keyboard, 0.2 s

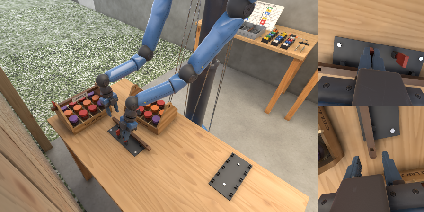R -276 847 827, 12 99 -12, -69 0 -72, 44. L -179 866 650, -24 94 -25, -73 0 69, 7. Base. Camera 1759, 1 69 72, 100 -1 0

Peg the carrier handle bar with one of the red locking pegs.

L> d2 r17 x7
